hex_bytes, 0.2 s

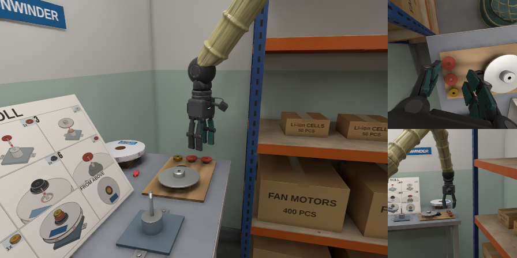R 24 260 733, 0 100 0, -59 0 -80, 58. Base. Camera 347, 0 28 96, 100 0 0

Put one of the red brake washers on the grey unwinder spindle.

8287C18AA8008007647C0800800800
